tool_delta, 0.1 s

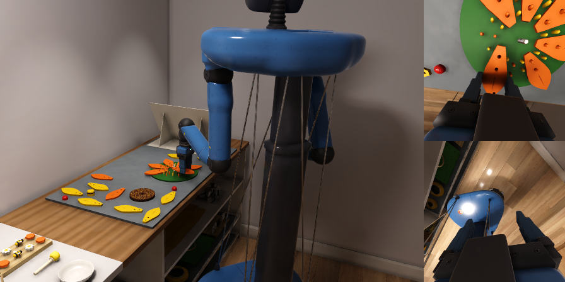R 364 759 1764, 0 100 0, 91 0 40, 94. L -105 715 1680, -1 100 -1, 41 1 91, 51. Base. Camera 1527, 1 32 95, 100 -4 0

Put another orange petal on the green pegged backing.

R500500500 L487530503499499498490 B500500500
